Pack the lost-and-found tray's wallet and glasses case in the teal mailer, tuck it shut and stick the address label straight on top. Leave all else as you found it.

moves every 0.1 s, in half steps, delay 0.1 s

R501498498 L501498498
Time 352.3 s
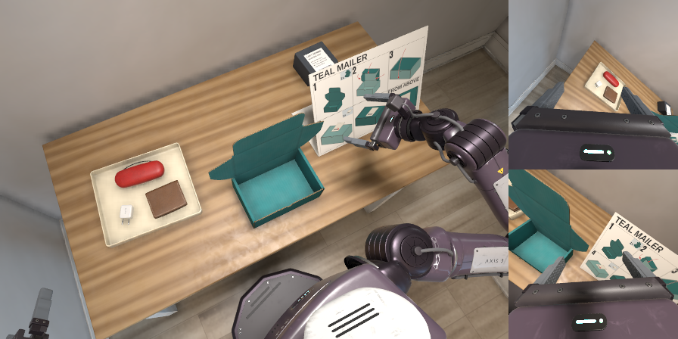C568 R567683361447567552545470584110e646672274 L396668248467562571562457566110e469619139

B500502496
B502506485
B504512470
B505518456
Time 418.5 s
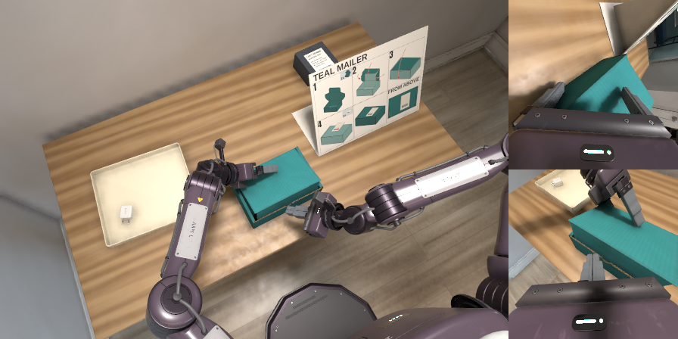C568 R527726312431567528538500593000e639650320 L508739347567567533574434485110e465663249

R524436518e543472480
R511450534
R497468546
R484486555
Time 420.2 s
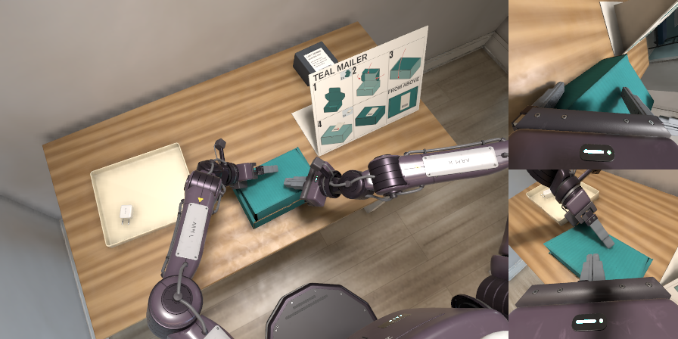C568 R525721330431567528537500593000e643647318 L508739347567567532573434486110e465663249

R503530486 L474474486
R503530486 L463462484
R502528488 L462460482
R502526492 L460462481
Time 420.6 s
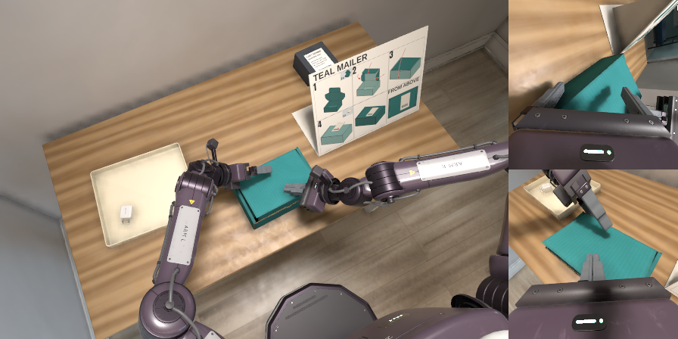C568 R525728328431567528537500593000e643650319 L502734344567567532573433486109e462660246

R501524494 L462462482
R501520494 L467466485
R500516496 L473470487
R502516496 L484482491
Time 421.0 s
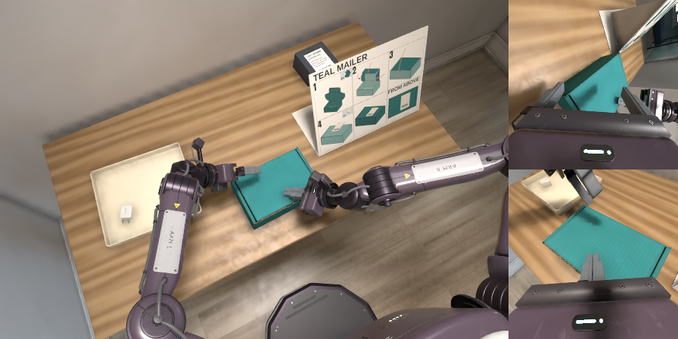C568 R525733327431567528537500593000e642653319 L494726341567567532573433486109e459655241

R502514496
R501508498
hold
hold
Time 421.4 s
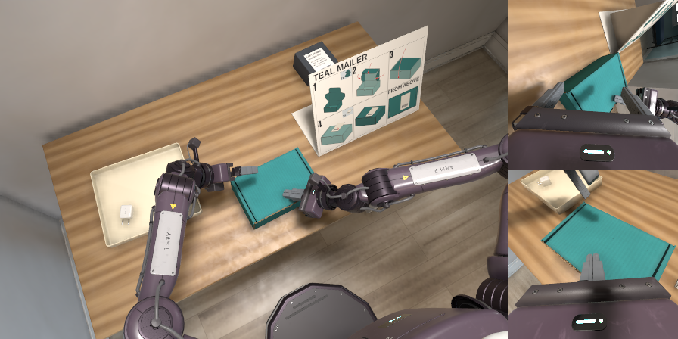C568 R525734327431566528537500593000e641654320 L493725340567567532573433486109e459654240

hold
hold
L502498501
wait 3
R503486499 L479496480503488499495
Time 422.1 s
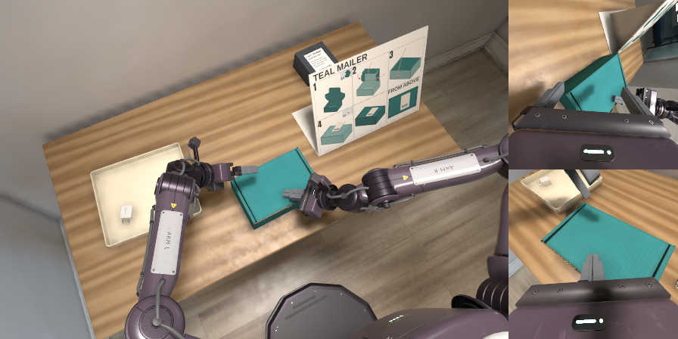C568 R525734327430566528537500593000e641654320 L493725341567567532573433486109e459654240

R503466499498498499500 L455492457505478496500
R493448501500490500500 L438488439508470493500
R489452503501482498500e503472495 L433486431509466491500
R485464510499474497500 L431486430509466491500
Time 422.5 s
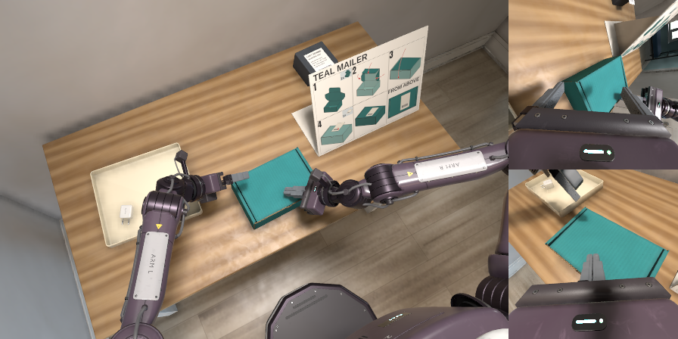C568 R525729327430567525534500594000e643652319 L484724333563564544573432494109e451656226

R486480513499470497500 L429488434509466491495e480514391
R487486516501468498500 L431492435508466490500e488516393
R487488516501466498500 L432488433508466490495e499514397
R486488513499466497500 L428486431509466491500e505516395
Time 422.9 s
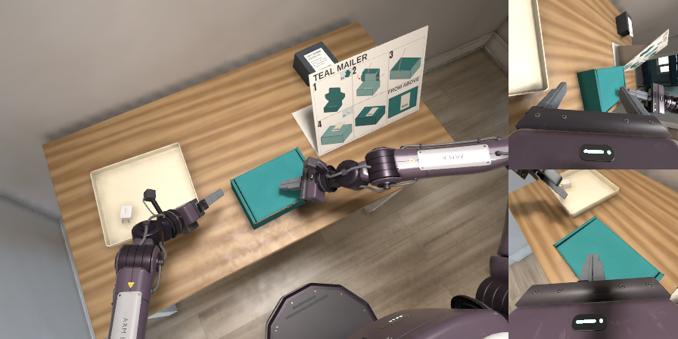C568 R521723330428568510513499599000e643648318 L469721319553556564568427508100e446659199

R487490511499468497500 L428488431508466493495
R489490512501468498500 L428490431508466493500
R488488514501468498500 L430488432509466491495
R490490515499468497500 L430488432509466491500
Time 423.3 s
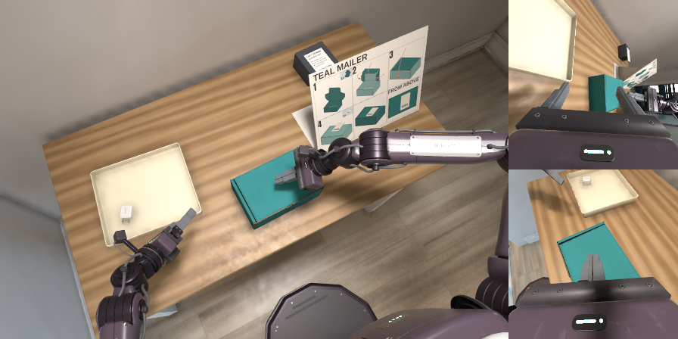C568 R518721333429570492488499599000e637646319 L452719303537549579560422520090e449663176

R490490515498468499500 L430488432508466493495
R492490511500472500500 L441490441506470494500
R493492508500478500500 L458490456506478494495
R500496504500488500500 L478494477
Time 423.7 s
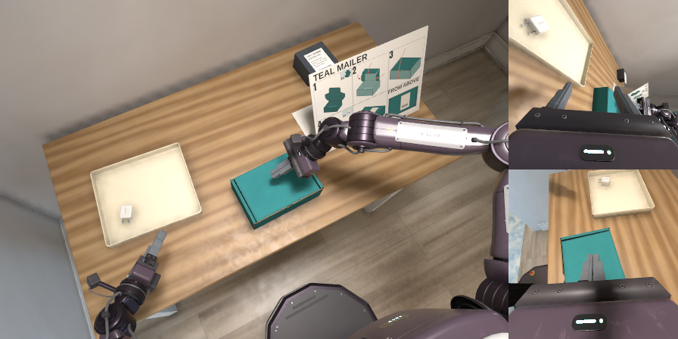C568 R515719336434570475465500594000e629645320 L437717289518542589549418529080e457666159

L495498493500498500495
hold
R503498499 L504498500500500500495
hold
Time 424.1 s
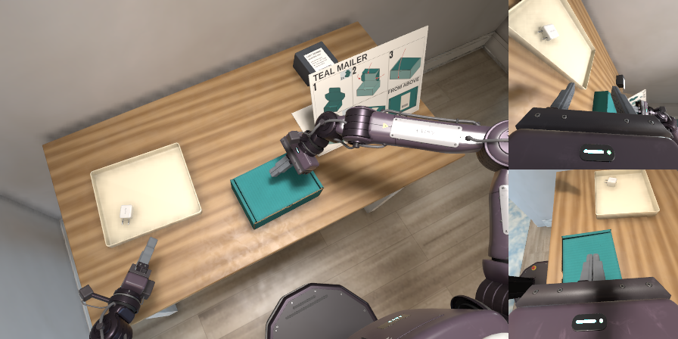C568 R515719337435571471460500592000e627645320 L434716286515541590546417530065e458667157

L503498499500500500495
hold
L503496499500500500495
R504498500
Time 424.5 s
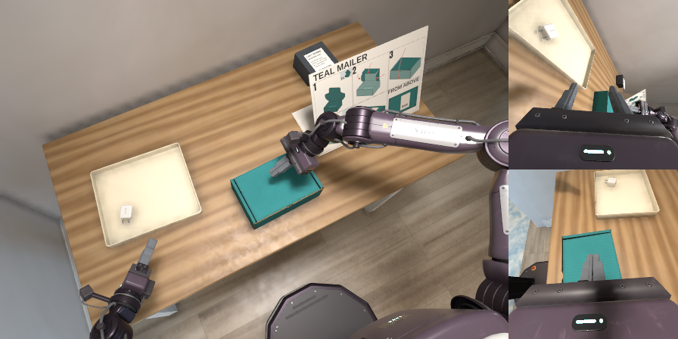C568 R515719337435571472460500592000e627645320 L434716286515541590546417530060e458667157

L503498499502500501495
L503498499
R503500499 L504498497500500500495
hold
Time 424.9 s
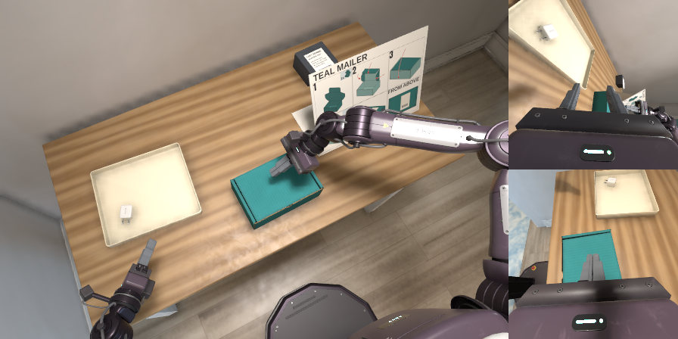C568 R515719337435571472460500592000e627645320 L434716286515540590546416530050e458667157

L503498499500500500495
hold
L503498499500500500495
hold
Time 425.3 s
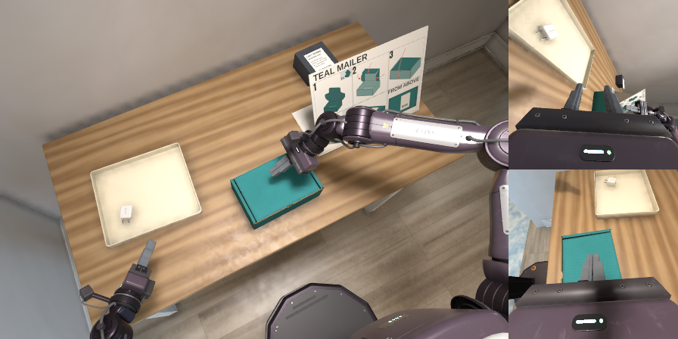C568 R515719337435571472460500592000e627645320 L434716286515540590546416530040e458667157

L503498499500500500495 B501500498
B503501491
B506503480
B509504468
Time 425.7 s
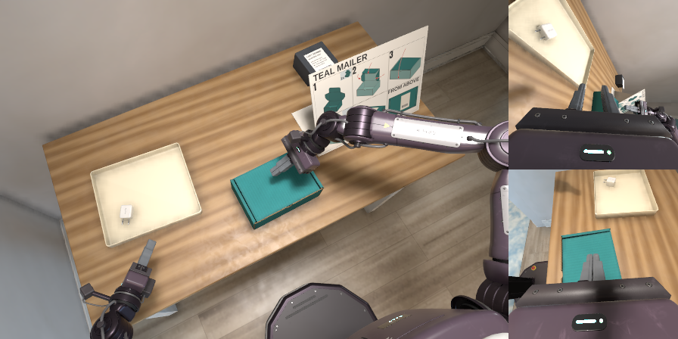C568 R516719338435571472461500592000e628645320 L435716288516540590546416529030e457667158

B513505457
B516506448
B518506441
R503498499 B520507434
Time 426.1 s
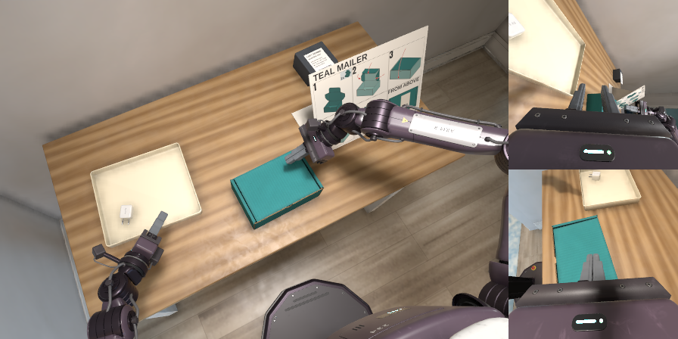C568 R528719349432571481473500596000e637645317 L442716310527540587549416524030e448666178

B522507428
B523508424
B524508423
B524508422
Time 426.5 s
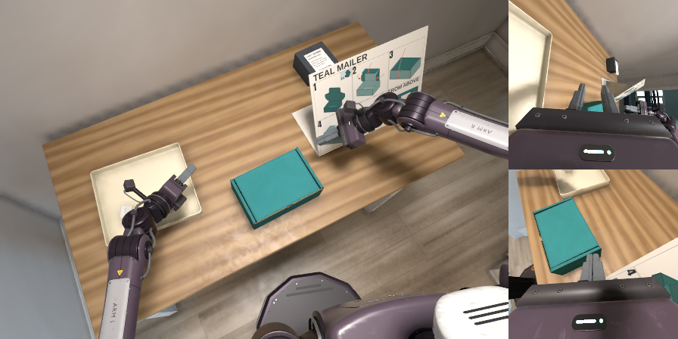C568 R557719365429571498497500600000e657645307 L463716348547540578554416511030e437666224

B523507424
B522507428
B521507432
B519507438
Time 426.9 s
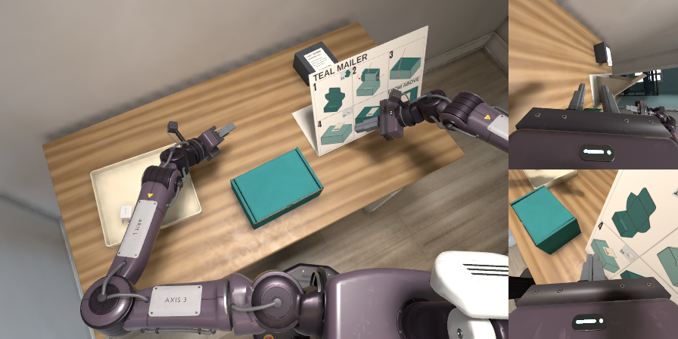C568 R583719373430571512517500599000e667645298 L488716376562541567555416500030e436667254

B516506446
B513505455
B510504466
B507503476
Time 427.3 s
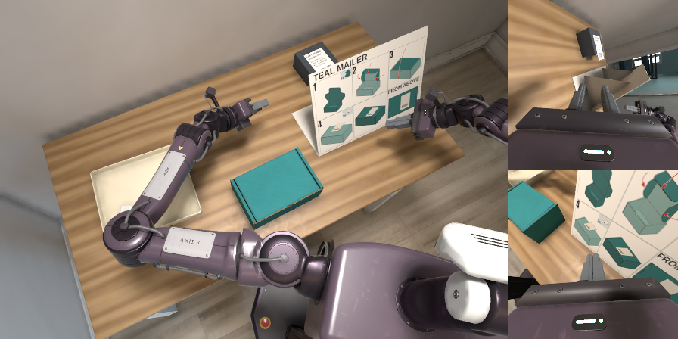C568 R605719376433571524533500594000e676645287 L512716395572541556554416491030e441667283

B504501487
hold
hold
hold
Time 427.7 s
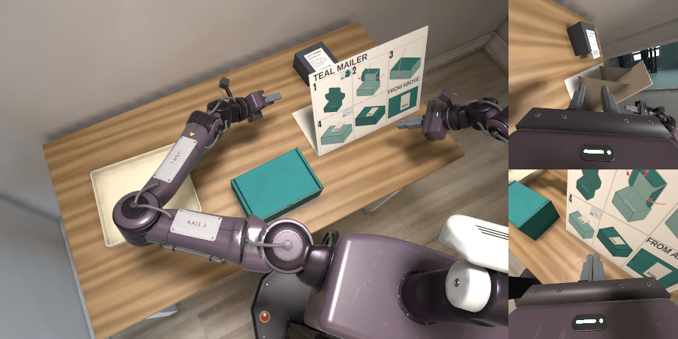C568 R612719376434570527538500593000e678645284 L519716399575541552553416488030e443667291

hold
hold
L523508514500496492500
L545518530499492482500
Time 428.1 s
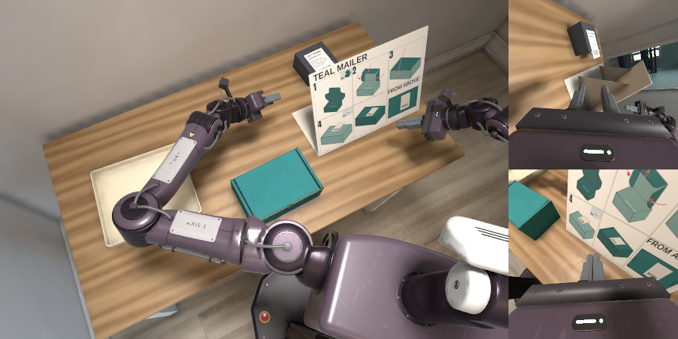C568 R612719376434571527538500593000e678645284 L519716399575540552553416488030e443667291

L559524542499490475500
L563526548498488473500
L565528549497488471500
L565528549497488471500
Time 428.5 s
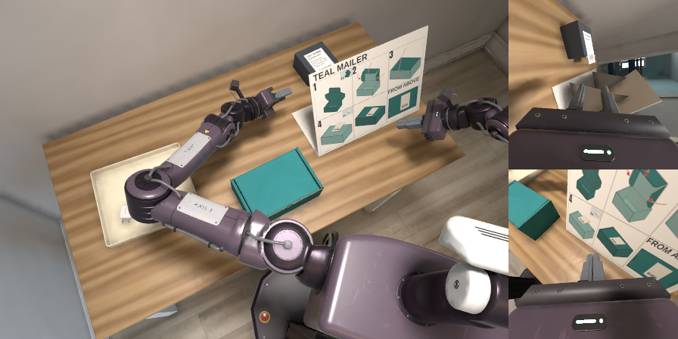C568 R612719376434571527538500593000e678645284 L531721408577529557539408493030e448666305

L565526547497488471500
L565526547497488471500
L563528548498488473500
L558528545499488475500
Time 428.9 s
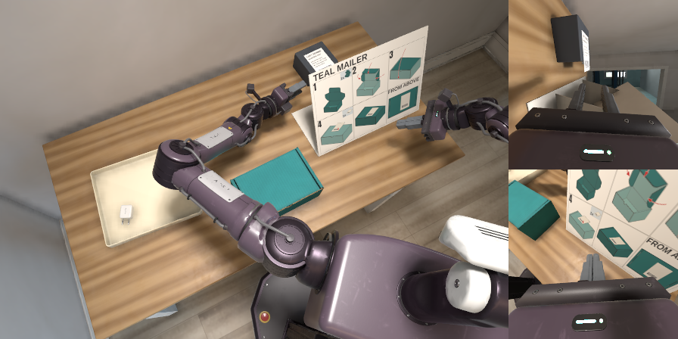C568 R612719376434571527538500593000e678645284 L544728419576514563520402498030e460670324

L550526539500490479500
L542528533499492484500
L534526527500492487500
L525522521500494492500
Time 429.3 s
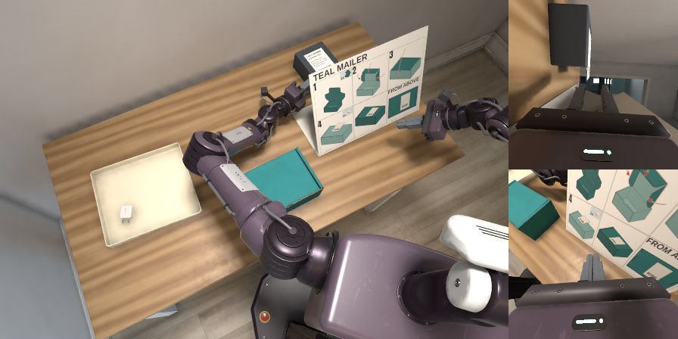C568 R612719376434571527538500593000e678645284 L555735429573503568504400500030e474682334

L514512510
L505502503
hold
hold
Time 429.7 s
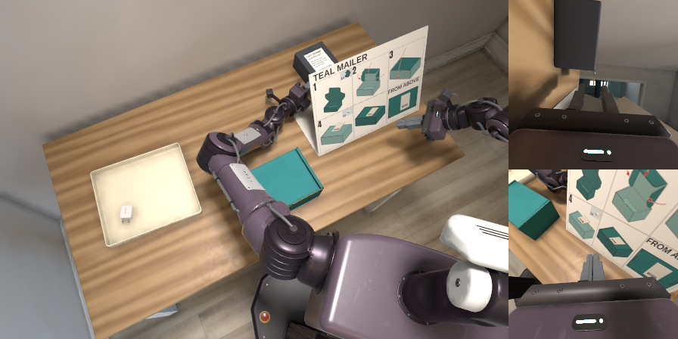C568 R612719376434571527538500593000e678645284 L559738432572500570500400500030e480687336

L514496512
L527496527
L532496528
L525498521
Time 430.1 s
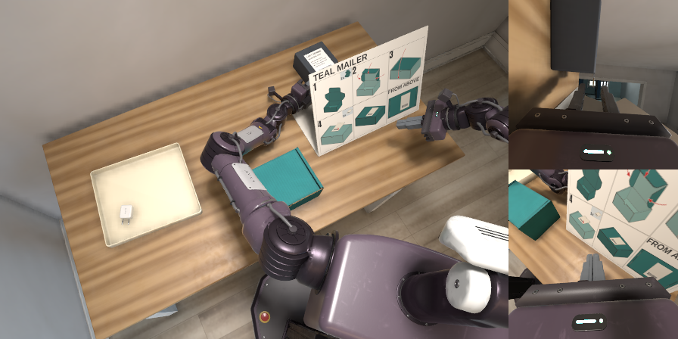C568 R612719376434571527538500593000e678645284 L562738435572500570500400500030e483688338

L513496509
L504496499
hold
hold
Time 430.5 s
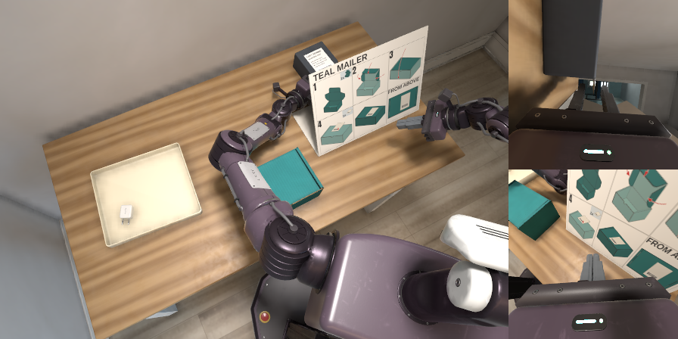C568 R612719376434571527538500593000e678645284 L565738438572500570500400500030e486689339

L501498497500500500470
hold
hold
hold
hold
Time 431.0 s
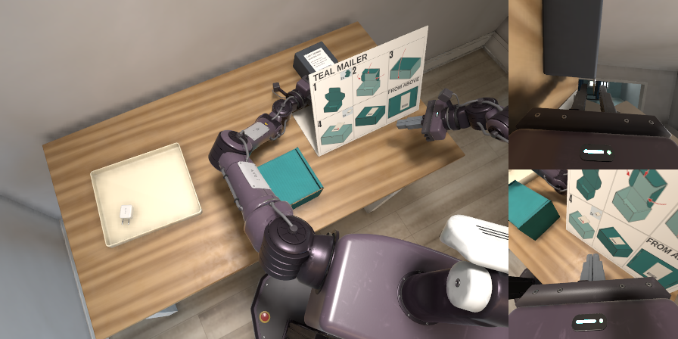C568 R612719376434571527538500593000e678645284 L565738438572500570500400500015e487689339

hold
L499500498500500500500
hold
hold
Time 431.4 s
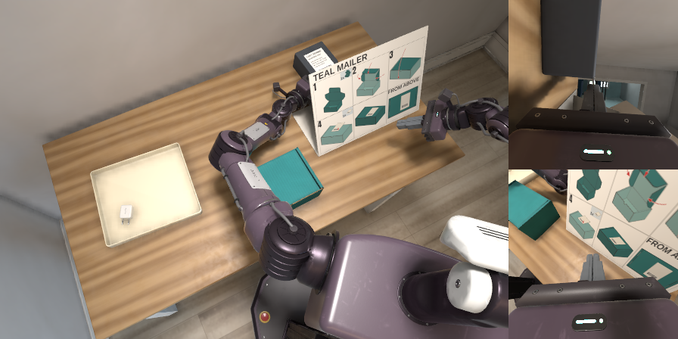C568 R612719376434571527538500593000e678645284 L565738438572500570500400500000e487689339

L496478501
L493454504
L488438508
L484438503
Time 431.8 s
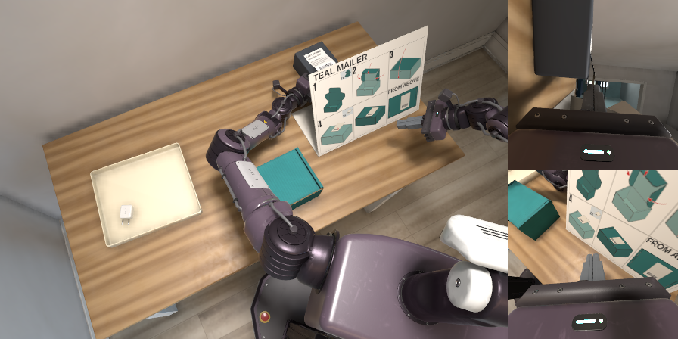C568 R612719376434571527538500593000e678645284 L565734439572500570500400500000e484687339

L470442490
L456450478
L444458469e451464475
L439464464
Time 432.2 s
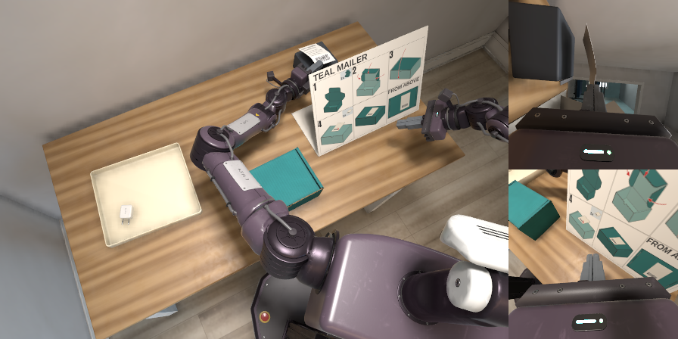C568 R612719376434570527538500593000e678645284 L558722438571500570500400500000e475679336

L445472465
L458480471
L478486484
L494492494
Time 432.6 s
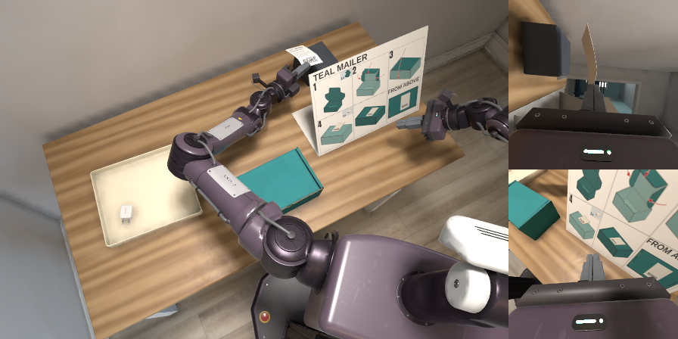C568 R611719376434571527538500593000e678645284 L546716431571500570500400500000e464673328

hold
hold
L501498497
B498499507
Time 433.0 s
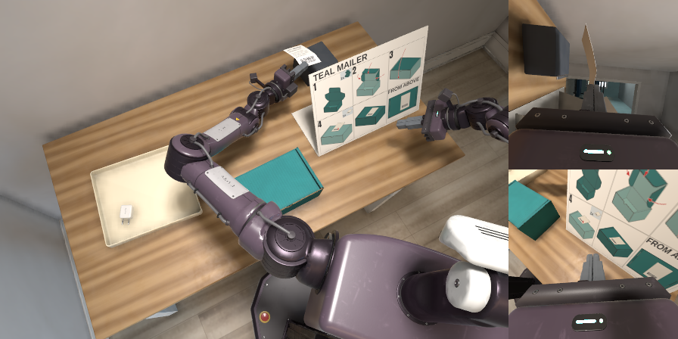C568 R612719376434571527538500593000e678645284 L545716431572500570500400500000e463672327

B494496519
B490493532
B487491544
B484489554
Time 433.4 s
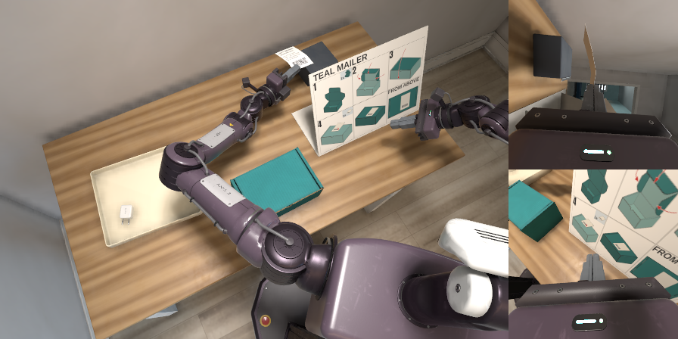C568 R605719376433571523533500595000e676645287 L536716427568500573500400500000e459672319

B482487563
B480485569
B479484573
B478484575
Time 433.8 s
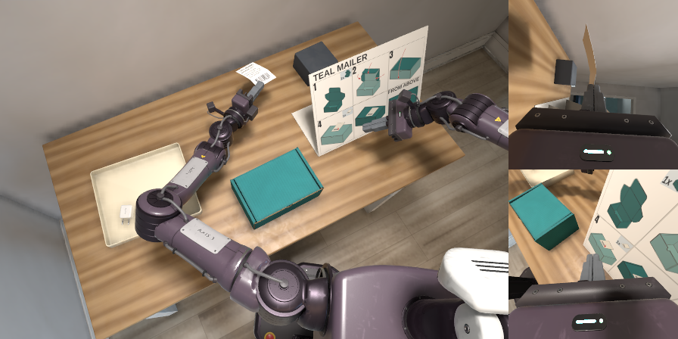C568 R582719372430571510515500599000e669645298 L504716409553500585500400500000e449672290

B479484574
B480485571
B481486565
B483488557
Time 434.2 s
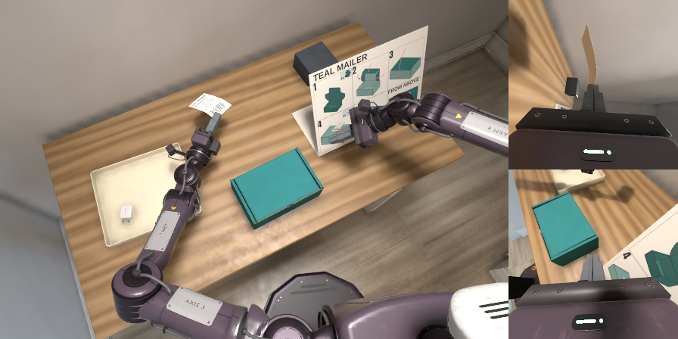C568 R553719360430571493490500599000e654645311 L468716377531500595500400500000e445672244

B486490547
B490493535
B494495523
B497498510
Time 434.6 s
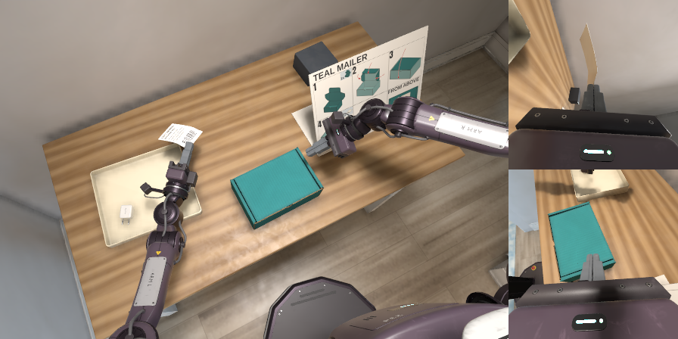C568 R540719352431571484478500597000e647645315 L454715358519500598500400500000e447673227

hold
hold
hold
hold
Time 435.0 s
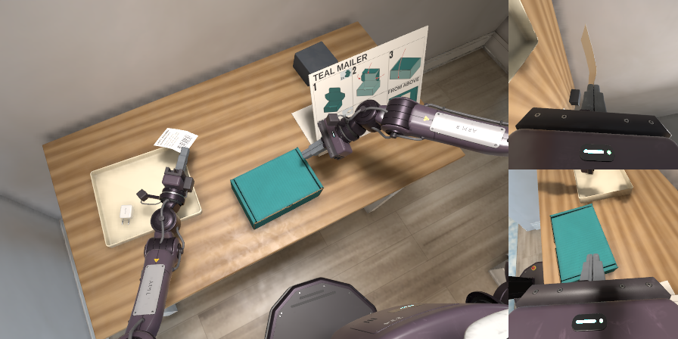C568 R538719351431571483476500597000e646645316 L453716356517500599500400500000e447673224

R503498497 L534498486499508497500
L568498475497518497500
L588498465495524496500
L598500460494526494500
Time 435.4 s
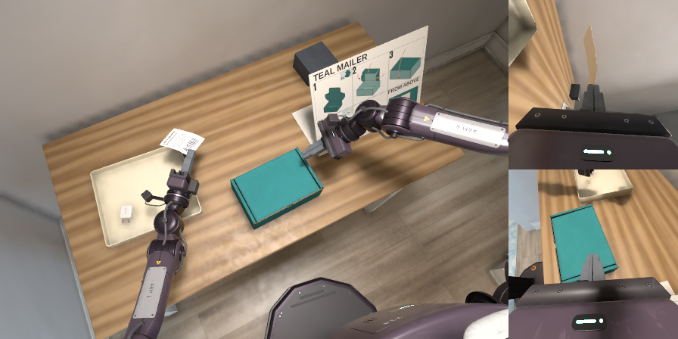C568 R538719351431571483476500597000e646645315 L459716353523501597499400501000e447672222

L605500460494528494500
L605498460494528494500
L603498459494528494500
L602500457494528494500e501494504
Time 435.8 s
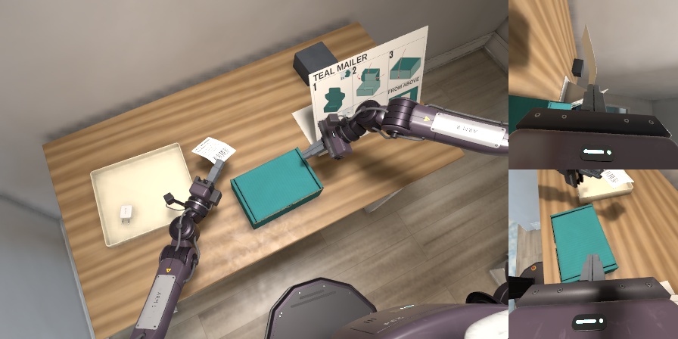C568 R539719351431571483476500597000e646645315 L481716345542504591495400507000e446671218

L603500457494530494500
L603498457494530494500
L602498457496528494500
L599500458496526494500
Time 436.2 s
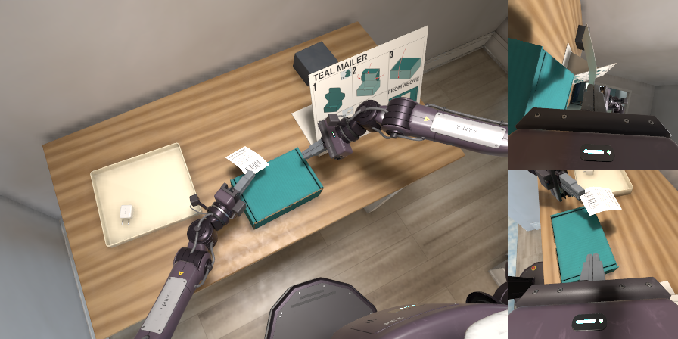C568 R539719351431571483476500597000e646645315 L503716336561505579492401513000e446670218

L582500465495522496500
L562498473495518496500
L535496485
L511498493500504500500
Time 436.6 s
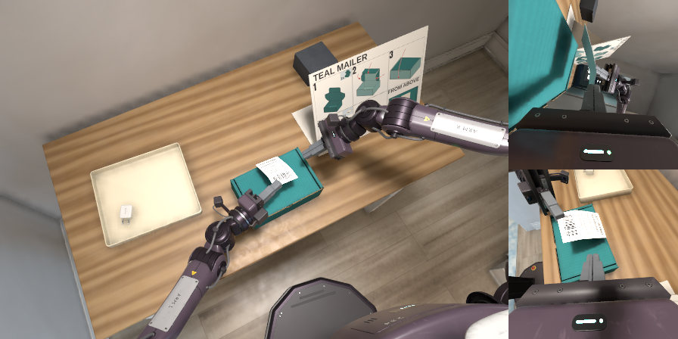C568 R539719351431571483476500597000e646645315 L521716328573505568491402518000e447670220

L501500498
hold
L502498501498500499500
L502502501487500494500e501494511
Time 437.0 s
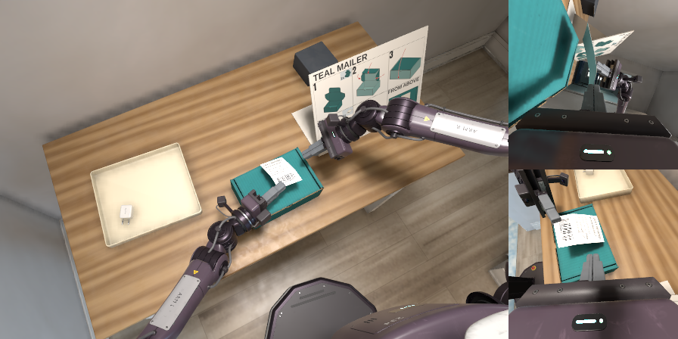C568 R539719351431571483476500597000e646645315 L522716328574505567491402518000e447670220

L501506503475500487500
L501508503469500485500
R499500497 L501510503469500485500
R477508492500498500500 L503512499469500485500
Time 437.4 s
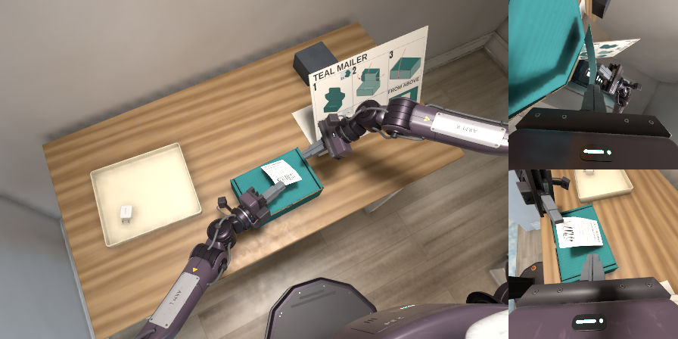C568 R539719351431571483476500597000e646645315 L522718328575510565483407533000e447669221

R454518486500496500500 L504516495469500485500
R442524484500494500500 L504518495470500483500
R440526484500494500500 L504518495470500483500
R446526484502496501500 L503516497469500485500
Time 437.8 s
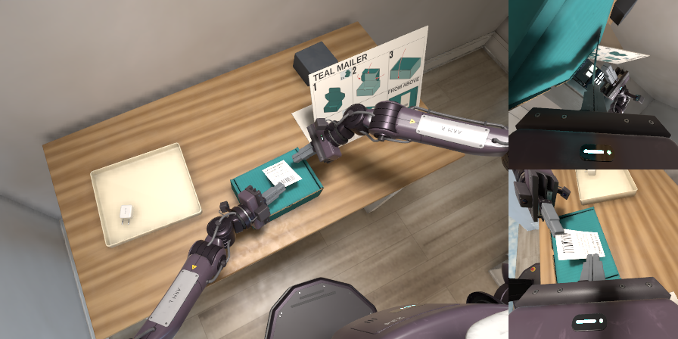C568 R530722349432571481473500596000e639647318 L522721328577515562472420554000e447670222

R455524484502498501500 L503514497470500488500
R467522486 L503508497482500492500
R479522488
R490512492
